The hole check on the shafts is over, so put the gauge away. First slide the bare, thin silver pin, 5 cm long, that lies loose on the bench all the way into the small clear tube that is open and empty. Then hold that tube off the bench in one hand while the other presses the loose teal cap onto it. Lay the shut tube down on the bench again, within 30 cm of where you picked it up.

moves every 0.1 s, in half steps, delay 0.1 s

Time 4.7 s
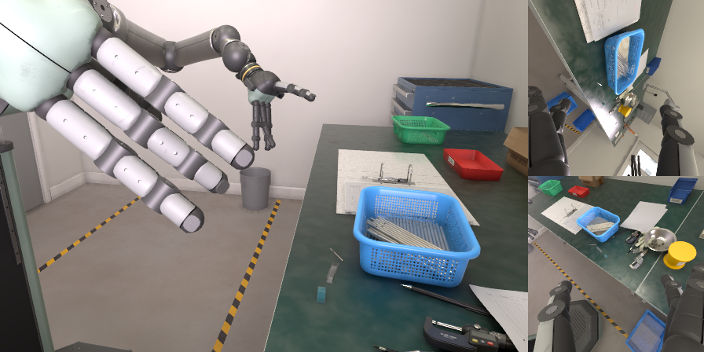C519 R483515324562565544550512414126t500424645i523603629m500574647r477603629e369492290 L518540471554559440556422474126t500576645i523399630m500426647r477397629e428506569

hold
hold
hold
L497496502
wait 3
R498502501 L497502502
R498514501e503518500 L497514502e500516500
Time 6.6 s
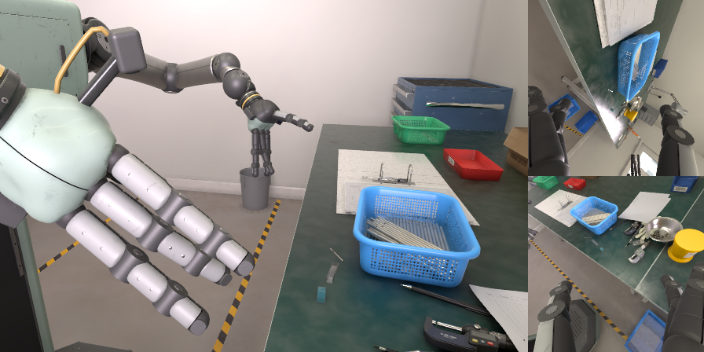C519 R484532324562565544549512414126t500424645i523603629m500574647r477603629e369510290 L517557471554559440556422474126t500576645i523399630m500426647r477397629e428523569

R496500501
hold
Rt500501500 Lt500499500i500499499m500501500
R503502510492492496500t500504500m500496500 L500500497499496506500t500496500m500504500
R511506522481482491500t500507500m500493500 L504502492499490516500t500493500m500508500
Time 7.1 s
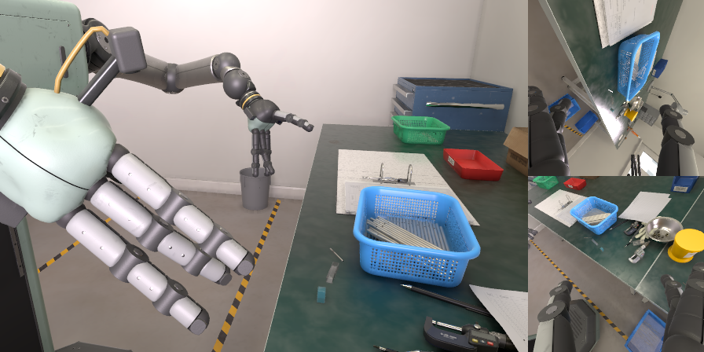C519 R484532324562565544550511414126t500425645i523603629m500574647r477603629e369510290 L517557471554559440557422474126t500575645i523399631m500427647r477397629e428523569

R517508527476476491500t500510500m500490500 L508506487499486523500t500490500m500510500
R518510529476474491500t500511500m500490500e547510503 L507506485499484523500t500489500m500510500
R517510530476472491500t500509500m500489500e536492501 L505506486499484523500t500491500m500510500
R514512529475472489500t500508499m500489499e534496502 L503508488499484523500t500492500m500511500
R513512528475472489500t500506499m500489499e537496503 L505508489501484522500t500494500m500511500
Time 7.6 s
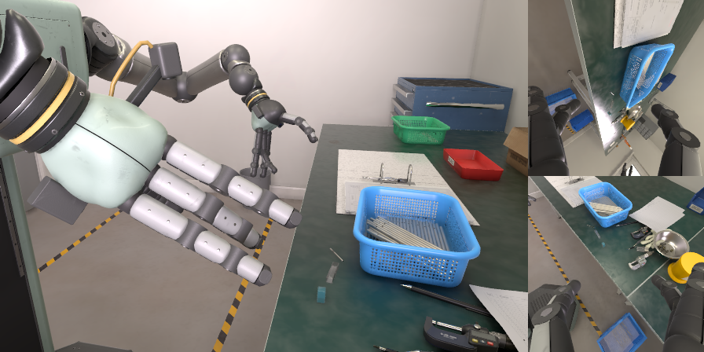C519 R489535331557570543569488428102t500438646i523603629m500558647r477603629e379512291 L519559467549569446574435484103t500562646i523399631m500441647r477397629e438529562

R515514527476472491500t500506500m500489500e535496504 L506508488501484522500t500494500m500511500
R517512527477472489500t500506500m500489498e535490504 L508508487501484522500t500494499m500511497e546492469
R516514528478472491500t500508500m500489494e535492504 L505508486501484522500t500493499m500511493e542478476
R515514527478472491500t500509500m500489489e536494506 L505508489501482519500t500492499m500511489e541478475
R515514527478472491500t500509499m500490486e538494507 L505508486501482519500t500491499m500511486e542480469
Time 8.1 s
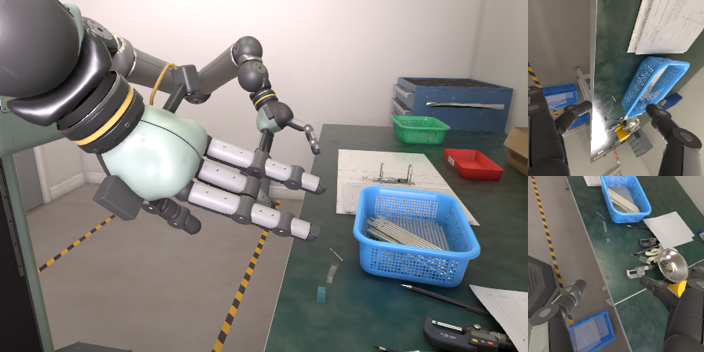C519 R493539339552574542582468453076t500447645i523603629m500540643r477603629e387510291 L521562464542578454587451495076t500553645i523399631m500459642r477397629e450528554

R516516528478472491500t500509496m500490490e536490508 L505508486503482520500t500491496m500510490e540478470
R516516525478470491500t500509493m500490495e536494508 L506508488503482520500t500491493m500510495e539476469
R515514527478470491500t500509490m500489498e537494510 L505510486501482519500t500491490m500510498e536476471
R515514527478470491500t500509487m500494499e536490508 L505510486503480518500t500490487m500511499e535476470
R515514527480470490500t500509489m500494499e535492511 L506508488503480518500t500490490m500505500e535474467
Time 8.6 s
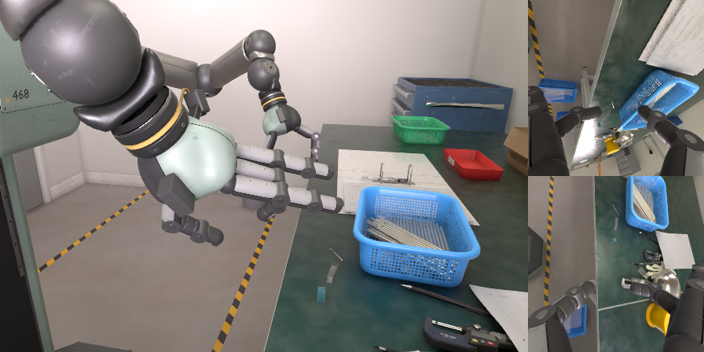C519 R498544346547578540588454485046t500461638i523603629m500525631r477603629e396508293 L523565460534586463594468510046t500539637i523399631m500475631r477397629e460522547

R516516525481470491500t500509493m500496500e535488511 L505508489504480519500t500491494m500505500e534474465
R516516525481470491500t500508497e537488513 L505508486505480516500t500493498m500504500e532468466
R515514527481468491500t500507500 L505510486505480516500t500494500m500504500e531464468
R515516527481468491500t500506501 L505510486505480516500t500494500e530462466
R515518527480468493500t500503500m500498499e539488516 L505510486505480516500t500494500e529466462
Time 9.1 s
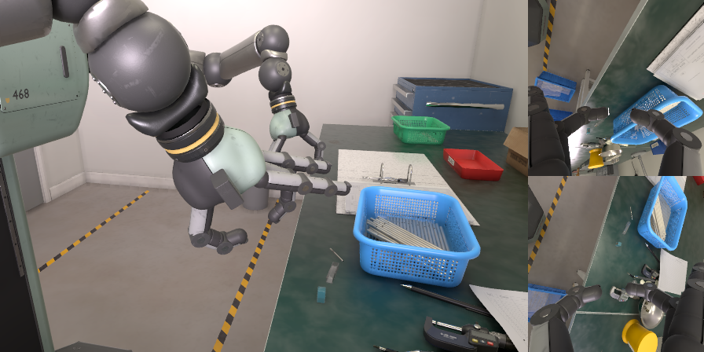C519 R503549353542582539583448520029t500473628i523603629m500520631r477603629e405505296 L525568457525593472594482528027t500527629i523399631m500483631r477397629e468514539

R516516525481468491500t500506498i500498502m500491496r500498502e536482516 L505508486506478515500t500495500e528464460
R515516527482468493500t500501500i500500499m500501500r500500499e536490518 L503508488506478515500t500495500e526464458
R515516527482468493500m500501500 L505508486506478515500t500495500e524464458
R515516527482468493500t500501501m500504502 L505510486506478515500t500500499m500502499e525470452
R516516525484468492500i500504496m500502501r500504496 L505510486508480514500t500497498i500500499m500508497r500502502e523470451
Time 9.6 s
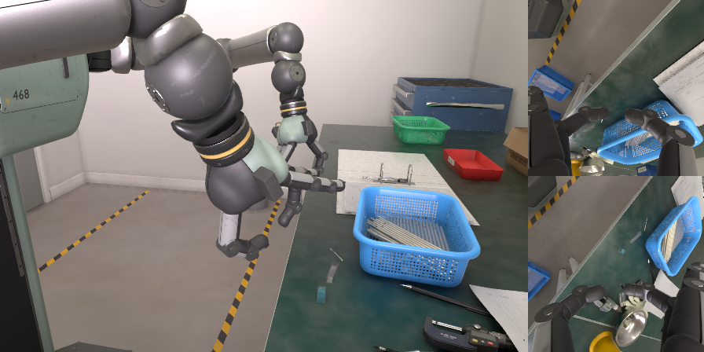C519 R507554359537586536568449552024t500477628i523599632m500518630r477599632e415503301 L527571454516597482589494546019t500520629i523399631m500483631r477397629e475504529

R515516527484466492500i500504496r500504496e538484522 L505510486509480513500t500499500i500498498m500500501r500501500e522470449
R513518525485466493500i500504496r500504496e535474521 L506508488508478511500i500497497m500498501e518474450
R515512524485466493500 L505508486508478511500t500499501i500496496r500498498e517476445
R513520525485466493500 L502514489509478513500t500499500e516480444
R515518527485466493500 L505510486508478511500i500496496r500496496e513480441
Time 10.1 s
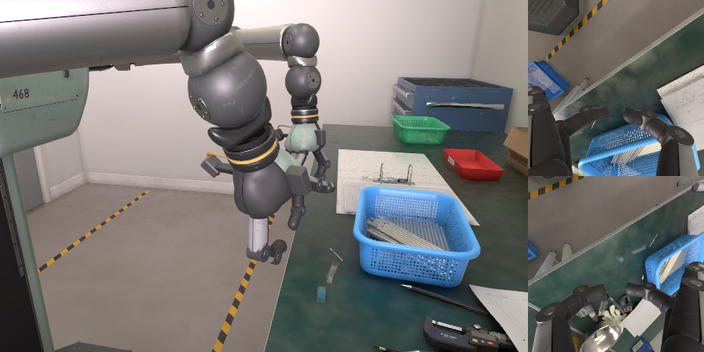C519 R512559366531589534544455578024t500478629i523599633m500519630r477599633e424499306 L528574450507599492578499563018t500519629i523401632m500484631r477401632e480496516

R515518527485466493500i500504496r500504496 L507512485510478510500i500496496r500496496e511480437
R515516527487466492500 L505512484509480508500i500496496e510484436
R515516524488466494500 L507516480506488505500e507488438
R513516525488466494500i500504496r500504496 L509522476e504492445
R515520527486466495500 L507518482
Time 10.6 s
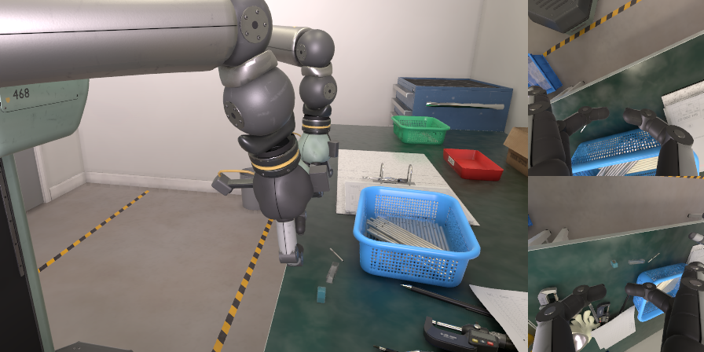C519 R516565373526591532514464592024t500478629i523598633m500519630r477598633e432498313 L531578446500600500567500574018t500519629i523401632m500483631r477400632e482491500

R516516525488466494500 L502504493
R515516527488464494500i500504496r500504496 L498500501
R513518525489464495500
R513518525489464495500 Li500496496
R515520524489464495500
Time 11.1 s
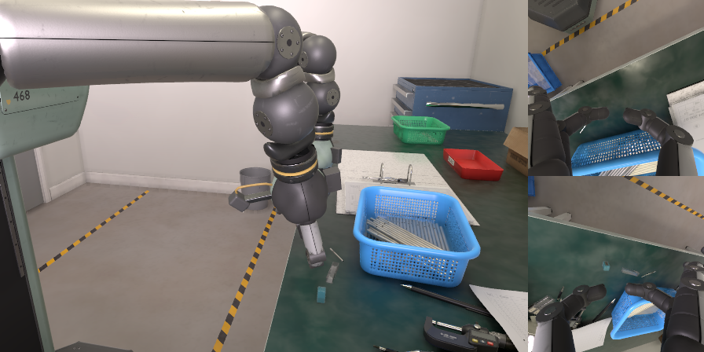C519 R521570379520594529480475595024t500478629i523598633m500519630r477598633e441497323 L532580444501600500567499574018t500519629i523401632m500483631r477400631e483491497

R513518525491466494500i500504496r500504496
R513518525491464494500
R514520522490464497500i500506494 Li500496496
R515520524492464496500
R513520525492464496500r500504496
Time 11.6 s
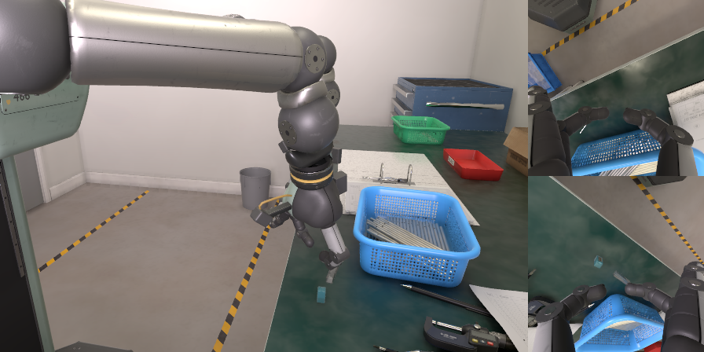C519 R525576386514596526448484584024t500478629i523598633m500519630r477598633e448496334 L532580444501600500567499574018t500519629i523401633m500483631r477400631e483491497

R512520523492464496500i500504496 Li500496496
R512520523492464496500 L497498500
R511520522493464498500
R511522522493464498500r500504496 Li500496496
R511524519495464496500
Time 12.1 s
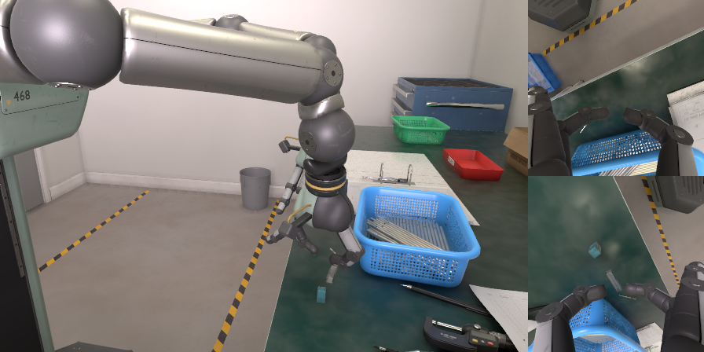C519 R529583392507597523420492560024t500478629i523598633m500519630r477597634e455496351 L532580444501600500567500574018t500519629i523402633m500483631r477400631e483491497

R509526518495462496500i500504496
R506526515496464498500
R503518510496474498500r500504497 Li500496496
hold
Ri500504496
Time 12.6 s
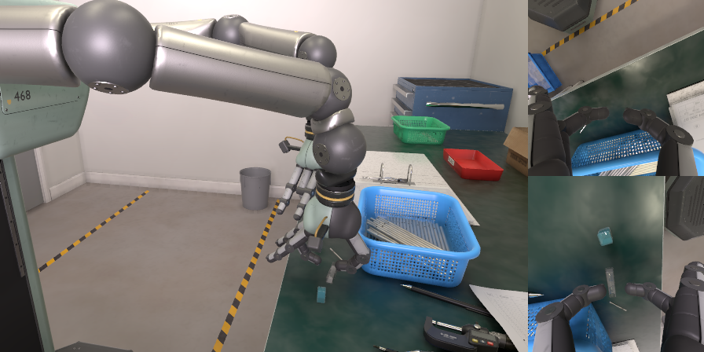C519 R532589396503598521407495537024t500478629i523598633m500519630r477598633e458499362 L532580444500600500567500574018t500519629i523402633m500483631r477400631e483491497

R496498498r500504496
Li500496496
Rr500504497
R496500498i500504496
R498502497i500506494
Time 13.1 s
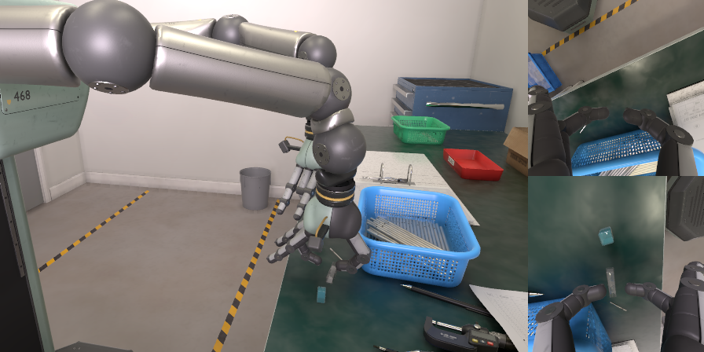C519 R532589396503598521408495538024t500478629i523598633m500519630r477601630e458499362 L532580444501600500567500574018t500519629i523403634m500483631r477400631e483491497

R498504494r500501499 Li500496496
R499506496
R498504497501500502500i500504496
R498504497
R498506497 Li500496497
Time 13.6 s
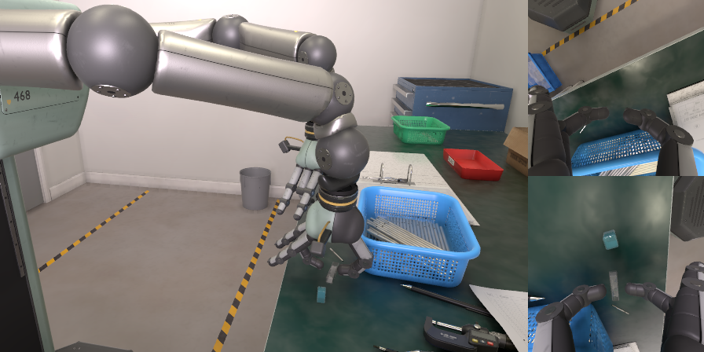C519 R533590395503598521408494538024t500478629i523599632m500519630r477602629e459500364 L532580444501600500567500574018t500519629i523403634m500483631r477400631e483491497

R496508498
R494508499
R494506499i500504496 Li500496496
R496504498
R497502500 Li500496497
